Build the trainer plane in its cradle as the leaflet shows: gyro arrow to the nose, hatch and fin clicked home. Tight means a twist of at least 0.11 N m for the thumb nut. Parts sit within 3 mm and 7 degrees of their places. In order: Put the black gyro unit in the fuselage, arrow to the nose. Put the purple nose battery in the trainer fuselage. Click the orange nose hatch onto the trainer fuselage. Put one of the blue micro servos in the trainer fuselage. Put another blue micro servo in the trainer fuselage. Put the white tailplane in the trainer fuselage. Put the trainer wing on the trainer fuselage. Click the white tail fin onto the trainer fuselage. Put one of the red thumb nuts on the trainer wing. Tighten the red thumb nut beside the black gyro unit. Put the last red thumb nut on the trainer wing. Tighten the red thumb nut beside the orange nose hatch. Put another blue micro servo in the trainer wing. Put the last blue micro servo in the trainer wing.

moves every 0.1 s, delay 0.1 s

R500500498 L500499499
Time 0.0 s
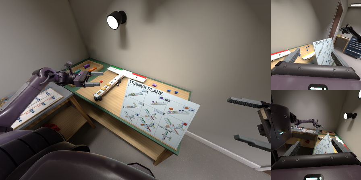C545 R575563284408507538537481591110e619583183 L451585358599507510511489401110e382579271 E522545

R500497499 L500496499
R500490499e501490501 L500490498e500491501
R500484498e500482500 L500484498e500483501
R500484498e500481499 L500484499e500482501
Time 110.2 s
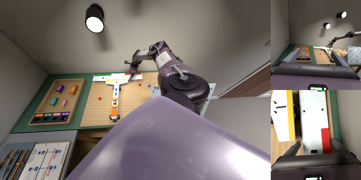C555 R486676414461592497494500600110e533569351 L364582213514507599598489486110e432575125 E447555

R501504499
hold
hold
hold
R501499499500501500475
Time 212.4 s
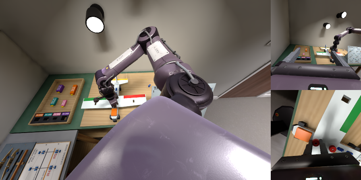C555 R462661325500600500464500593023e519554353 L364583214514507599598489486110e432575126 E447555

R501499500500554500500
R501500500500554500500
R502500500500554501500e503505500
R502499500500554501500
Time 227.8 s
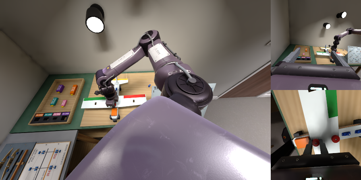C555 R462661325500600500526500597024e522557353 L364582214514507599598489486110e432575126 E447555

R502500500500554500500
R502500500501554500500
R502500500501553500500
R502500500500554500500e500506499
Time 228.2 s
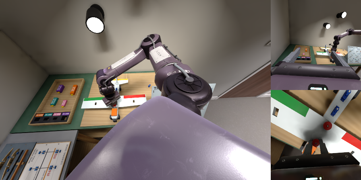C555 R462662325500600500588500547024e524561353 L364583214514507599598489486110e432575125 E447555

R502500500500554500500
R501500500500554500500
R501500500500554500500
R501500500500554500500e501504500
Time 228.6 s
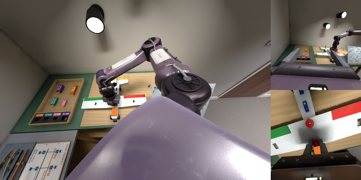C555 R462662325500600500595500467024e524565352 L364583214514507599598489486110e432575126 E447555

R501500500500554500500
R501500500500554500500
R501500500500554501500
R501500500500553501500
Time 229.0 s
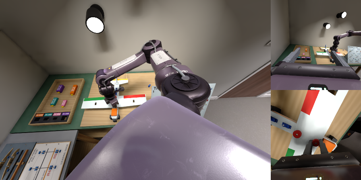C555 R462662325501600500550500413024e525566352 L364583214514507599598489486110e432575126 E447555

R501500500500553500500e501505499
R501500500500554500500
R501500501500554500500
R501500501500554500500
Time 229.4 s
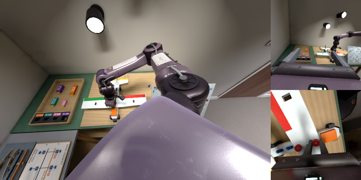C555 R462662325500600500461500408024e527570351 L364583214514507599598489486110e432575126 E447555

R502500500500550500500e500504499
R502500500501531500500
R502500500501511500500
hold
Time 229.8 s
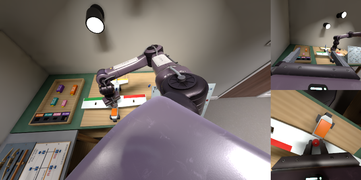C555 R462662325500600500417500445024e527571351 L364583214514507599598489486110e432575126 E447555

hold
R501500500500500500510
R501500500500500500508
hold
hold
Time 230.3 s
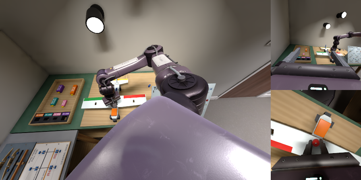C555 R462662325500600500416500445034e527571351 L364583214514507599598489486110e432575126 E447555

R501500501500496500500
R502499501500477500500
R502499500500457500500
R501499500500448500500
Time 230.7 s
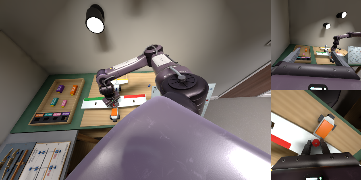C555 R462662326500600500439500420032e527570351 L364583214514507599598489486110e432575126 E447555

R500500500500446500500e496492502
R501500500500446500500
R502499500500446500500
R502500500499446500500
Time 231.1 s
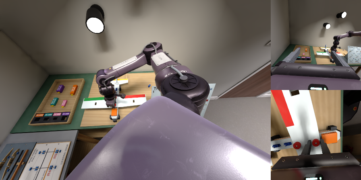C555 R462662325500600500507500400032e526568352 L364583214514507599598489486110e432575126 E447555

R501500500500446500500e495494501
R501499500500446500500
R501499500500446500500
R501500500500447500500e495492501
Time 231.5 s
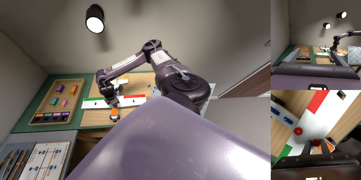C555 R462662325501600500584500446032e524565352 L364583214514507599598489486110e432575126 E447555

R502500500500446500500
R502499500500446500500
R501499500499446500500
R501499500499446500500e495490501
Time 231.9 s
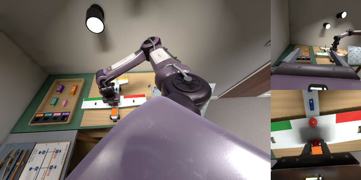C555 R462662325501600500597499524032e523562353 L364583214514507599598489486110e432575126 E447555

R501500501500447501500
R501500500500447501500
R501500500500446500500
R501499500500446500500
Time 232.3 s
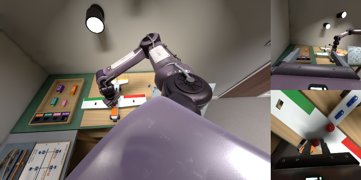C555 R462662325500600500549500587032e521558353 L364583214514507599598489486110e432575126 E447555

R502499501500446500500e494489500
R502500500500446500500
R501500500500446500500
R501499500500446500500
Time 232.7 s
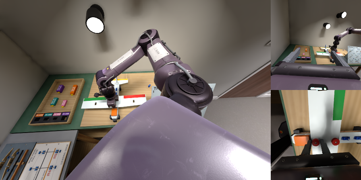C555 R462662325500600500469500595032e519554353 L364583214514507599598489486110e432575126 E447555

R501499500500446500500
R501500500499446500500e493490499
R502500500499446500500
R501499500500447501500
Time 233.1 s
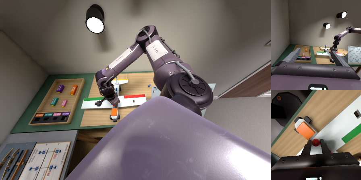C555 R462662325500600500409500542032e517550352 L364583214514507599598489486110e432575126 E447555

R501499500500450500500
R501500500500469500500
R501500501500489500500
hold
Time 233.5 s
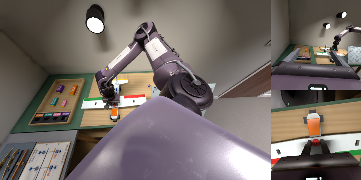C555 R462662325500600500400500495032e516548352 L364583214514507599598489486110e432575126 E447555

R502499500
R502499500500501500479
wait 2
R501500500
hold
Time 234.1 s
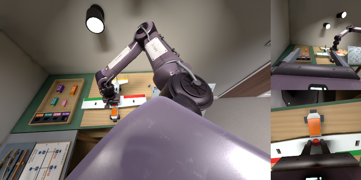C555 R462662326500600500400500496026e516548352 L364583214514507599598489486110e432575126 E447555

hold
R501500500500503501500
R501500500500522501500e500503500
R501500500500542500500
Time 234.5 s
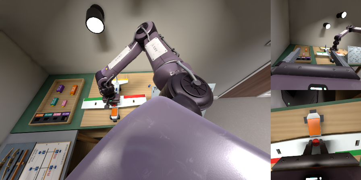C555 R462662326500600500400500502024e516549352 L364583214514507599598489486110e432575126 E447555

R501500500500550500500
R501500501500551501500
R502500501500552500500
R502500500500552500500e502508500
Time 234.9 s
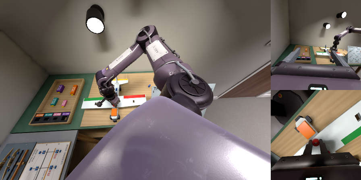C555 R462662326500600500428500570024e519553353 L364583214514507599598489486110e432575126 E447555

R501500500500552500500
R501500500500552500500
R501500501501553500500
R502500501501552500500
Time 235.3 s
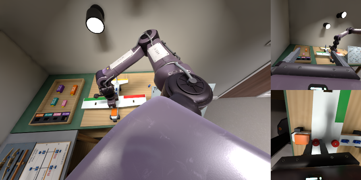C555 R462662325500600500500500600024e521557353 L364583214514507599598489486110e432575126 E447555

R502500501500552500500e502506500
R502500501500552500500
R501500501501552500500
R501500501501552500500
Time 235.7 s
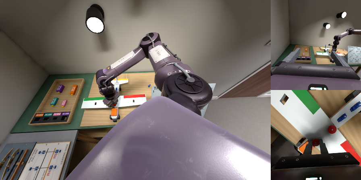C555 R462662326500600500564500577024e522559353 L364583214514507599598489486110e432575126 E447555

R501500501500552500500
R501500501500552500500e500505499
R501500501500552500500
R501500501500552500500
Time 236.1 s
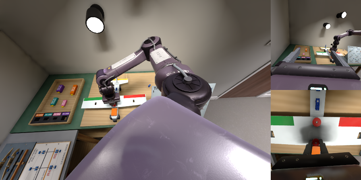C555 R462662326500600500600500499024e524563353 L364583214514507599598489486110e432575126 E447555

R502500501500552500500
R502500501500552500500
R502500501500552500500e499504499
R502500501500549500500
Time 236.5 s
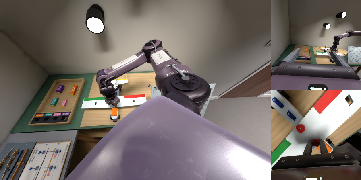C555 R462662326500600500569500428024e526566352 L364583214514507599598489486110e432575126 E447555

R502500501500530500500
R501500500500511500500
hold
hold
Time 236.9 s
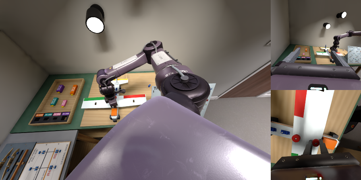C555 R462662326500600500538500408024e526567352 L364583214514507599598489486110e432575126 E447555

hold
hold
R501500500500516500500
R501500500500530500500
R501500500500523500500
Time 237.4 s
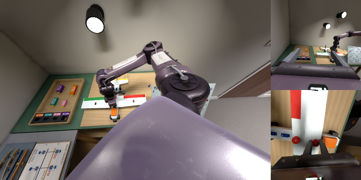C555 R462662326500600500517500401024e526568352 L364583214514507599598489486110e432575126 E447555

hold
hold
hold
R501500501500516500500
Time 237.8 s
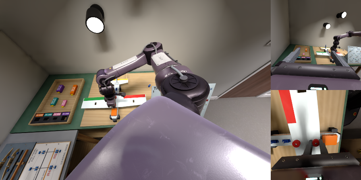C555 R462662326500600500509500400023e526568352 L364583214514507599598489486110e432575126 E447555

R501500501500530500500
R502500501500523500500
R502500501
hold
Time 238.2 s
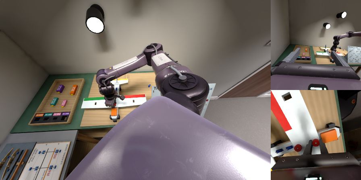C555 R462662326500600500480500402023e527569352 L364583214514507599598489486110e432575126 E447555

hold
R502500501500517500500e498499500
R502500501500531500500
R501500501500523500500
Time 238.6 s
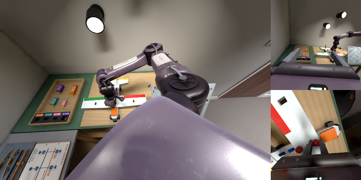C555 R462662326500600500459500409024e527569352 L364583214514507599598489486110e432575126 E447555

R501500501500509500500
hold
hold
R502500501500501500513
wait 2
